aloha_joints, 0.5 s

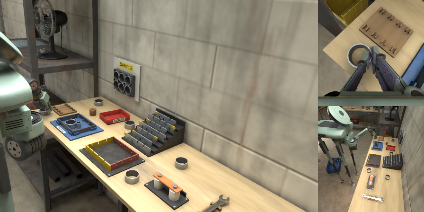R joints -116 71 60 111 111 91 -24, 505 504 32, 47 32 -82, 64 -77 6, 5. Torso joints 573. Camera -44 -997 697, 65 67 -37, 74 -67 7
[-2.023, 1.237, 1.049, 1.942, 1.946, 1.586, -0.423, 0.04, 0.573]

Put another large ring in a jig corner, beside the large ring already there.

[-1.951, 1.356, 1.010, 2.002, 1.998, 1.714, -0.793, 0.00, 0.575]
